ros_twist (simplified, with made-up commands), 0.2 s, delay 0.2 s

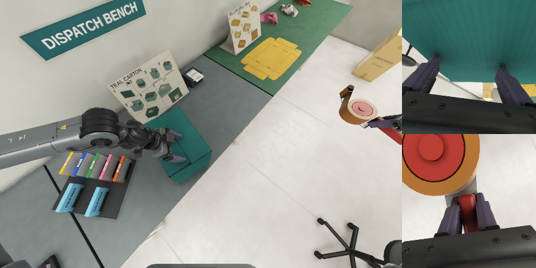R 523 -765 275, 40 7 -91, 46 -88 13, 26. L 416 90 253, 11 -54 -83, 98 21 0, 94. Base. Head 0 64. Camera 222 0 785, 44 0 -90, 0 -100 0

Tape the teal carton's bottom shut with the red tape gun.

right_twist: {linear: {x: -0.003, y: 0.000, z: 0.105}, angular: {x: 0.00, y: 0.00, z: 0.00}}
right_gripper: {position: 0.000}
left_twist: {linear: {x: 0.000, y: 0.000, z: 0.000}, angular: {x: 0.00, y: 0.00, z: 0.00}}
left_gripper: {position: 0.094}
cmd_vel: {linear: {x: 0.000, y: 0.000}, angular: {z: 0.00}}
head: {pan: 0.00, tilt: 0.00}
